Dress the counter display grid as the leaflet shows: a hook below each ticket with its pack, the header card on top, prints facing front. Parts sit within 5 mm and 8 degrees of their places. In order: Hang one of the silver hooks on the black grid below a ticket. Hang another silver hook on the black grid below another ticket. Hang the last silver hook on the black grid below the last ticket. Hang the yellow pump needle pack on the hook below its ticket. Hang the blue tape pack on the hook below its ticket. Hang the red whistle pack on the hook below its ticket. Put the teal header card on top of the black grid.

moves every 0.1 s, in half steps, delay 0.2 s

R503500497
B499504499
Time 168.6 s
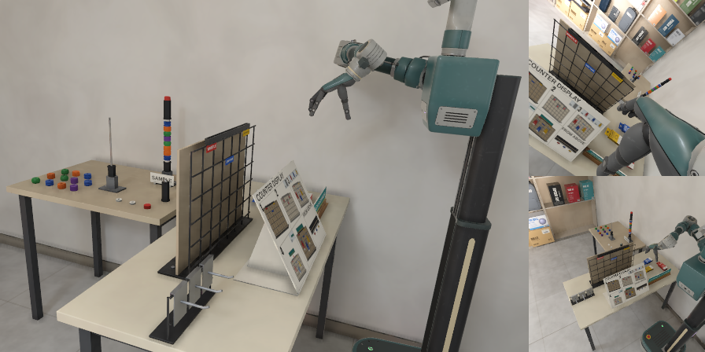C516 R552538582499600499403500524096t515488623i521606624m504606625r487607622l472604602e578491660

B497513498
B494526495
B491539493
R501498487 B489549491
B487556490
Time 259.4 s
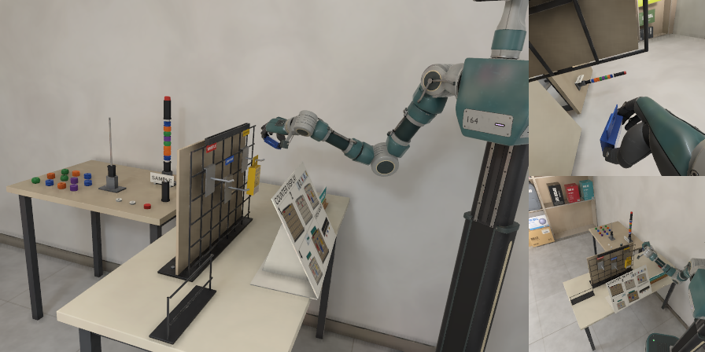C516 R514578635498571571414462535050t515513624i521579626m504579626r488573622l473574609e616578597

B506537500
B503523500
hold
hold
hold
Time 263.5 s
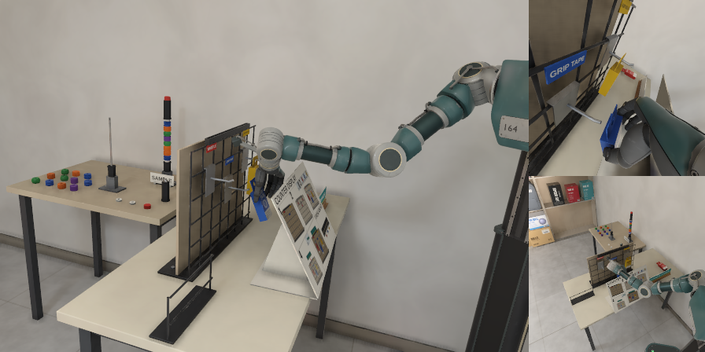C516 R500603549484599505529499596050t515513624i521579626m504579626r488573622l473574609e585559526

R486512503502502510500
R489508503505500513500
R489506503505500513500
R489506506503500514500
R486506506505500515500
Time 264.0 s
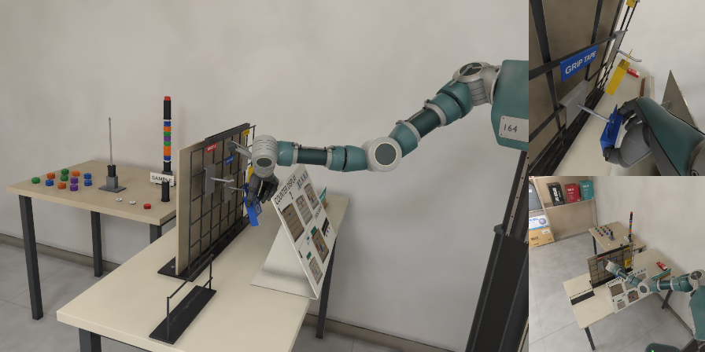C516 R495607549477597508531499595050t515513624i521579626m504579626r488573622l473574609e582556527

R485504505507500520500
R483502506508500524500
R483502506508500527500
R483502506508500527500
R486504506507500520500
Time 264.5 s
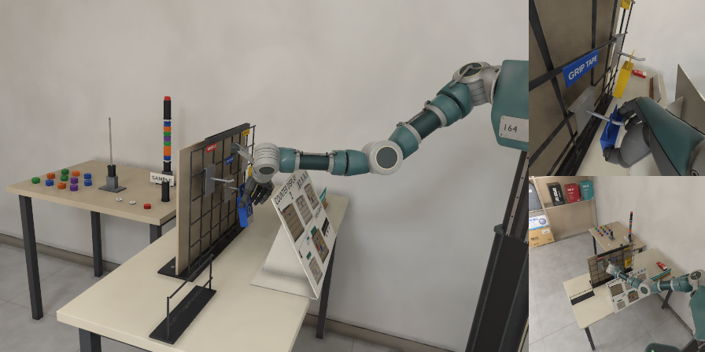C516 R489609552459590514531500595050t515513624i521579626m504579626r488573622l473574609e585559528

R490504505505500510500
R496500502502500504500
hold
R506498500
Rt502515499i500492499m499493499
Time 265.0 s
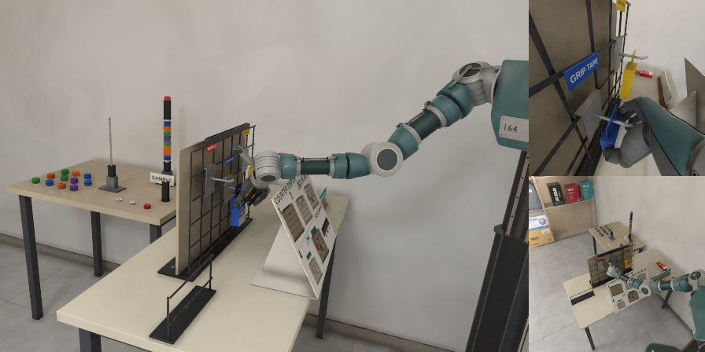C516 R486610553451585517531500595050t515513624i521579626m504579626r488573622l473574609e585560529

hold
hold
Rt500508499i500496499m500497499
Rt499500500i500499500m501500500
Rt499499500i500501500m501501500r500501500l500501500
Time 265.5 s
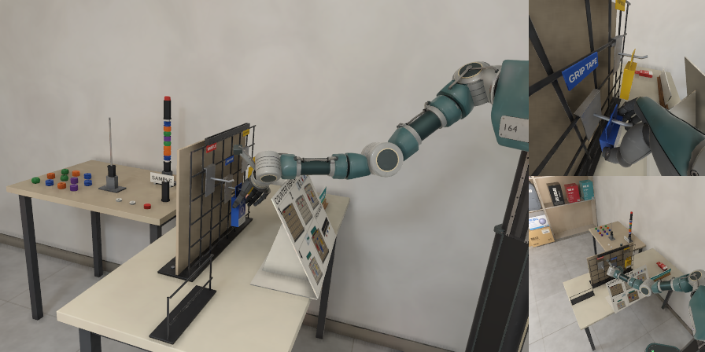C516 R486610553451585517531500595050t516513625i521579625m503579626r488573622l473574609e585560529

Rt499499500i500502500m500502500r500502500l500502500
Rt500499500i500502500m500502500r500503500l500503500
Rt500498500i500503500m500503500r500504500l500504500
Rt500493500i500507500m500508500r500512500l500512500
Rt500492500i500508500m500509500r500515500l501513500
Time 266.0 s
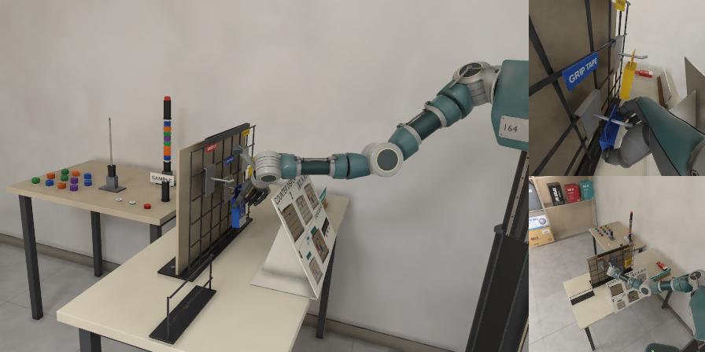C516 R486610553451585517531500595056t515510625i521582625m504582626r488576622l472577609e585560529

Rt500495500l500511499
Rl500505499
R508488497
R517470494
R527446492
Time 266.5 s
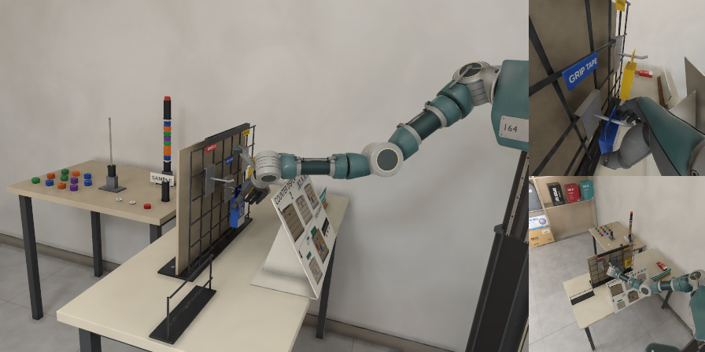C516 R486609552451585517531500595072t515503625i521590625m504591626r488591622l472592608e585560529

R531424490
R537414498501500499500
R543412512504500498500
R551420530508502497500
R557426544511502494500
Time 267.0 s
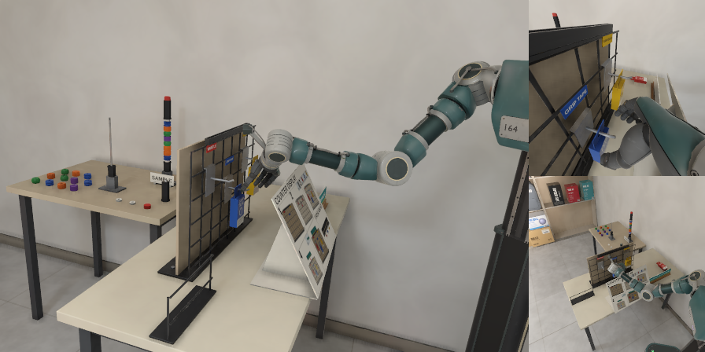C516 R495590552451586518531498595072t515503625i521590625m504591626r488591622l472592608e592566526

R559436554512502492500
R561442561512502492500
R559450569514504491500
R555460577514504488500
R552476582510504483500
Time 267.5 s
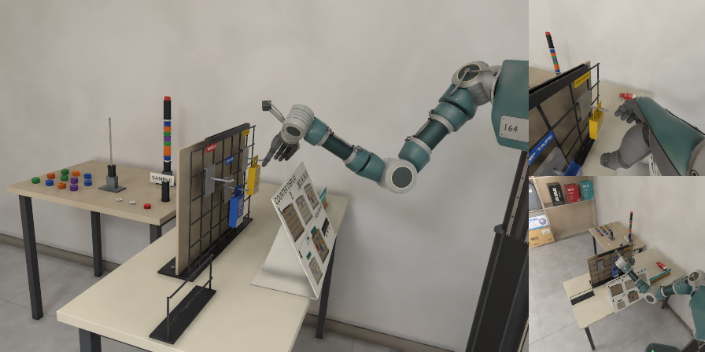C516 R510573568458586528533486593072t515503625i521590625m504591626r488591622l472592608e597572532

R548490587509502481500e506510538
R544506586506502478500e508508527
R538520580506502476500e506506529
R529526564503502479500
R519524544501500484500
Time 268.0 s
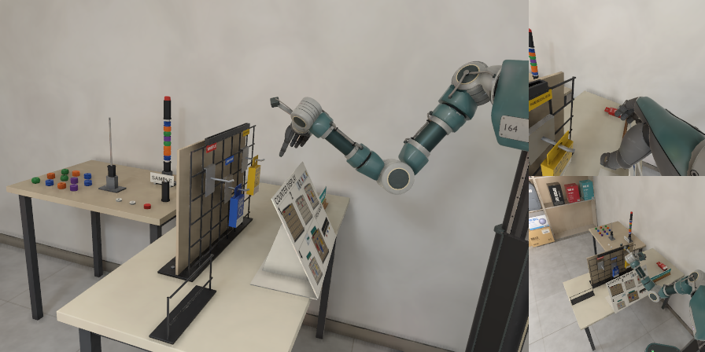C516 R522573592475590535530473591072t515503625i521590625m504591626r488591622l472592608e600575541

R513514525501500490500
R509504508
hold
hold
hold
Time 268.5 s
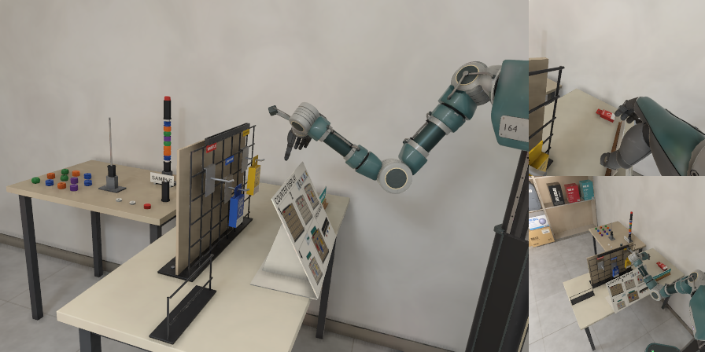C516 R525577598483592535528470591072t515503625i521590625m504591626r488591622l472592608e601576545

B502498498
B506492492
B512484483
B519476473
B525468465
B529462459
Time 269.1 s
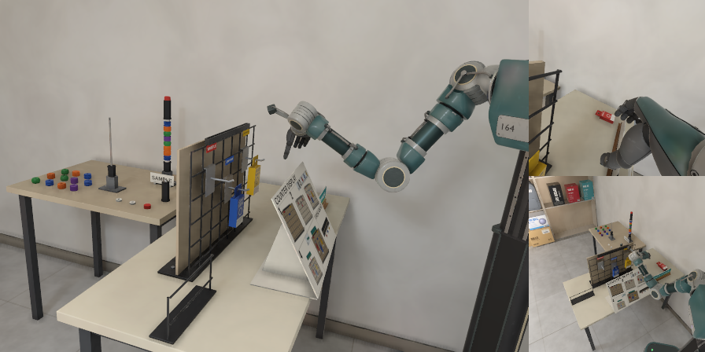C516 R523576605484592536531470590072t515503625i521590625m504591626r488591622l472592608e594576551

B532457454
B534454450
B535452448
B536451448
B535452449
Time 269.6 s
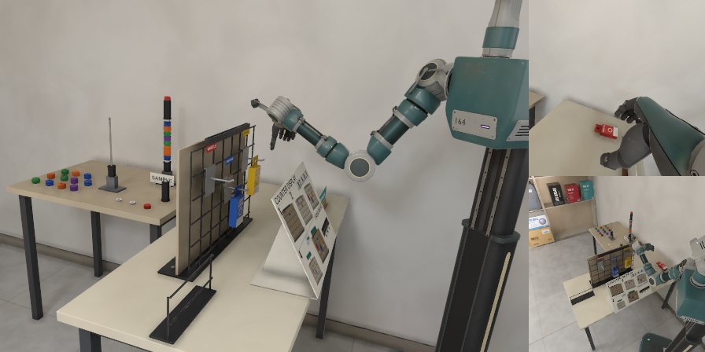C516 R513577641490592538546470584072t515503625i521590625m504591626r488591622l472592608e574576577

B533455451
B530460456
B526466462
B521472469
B516480477
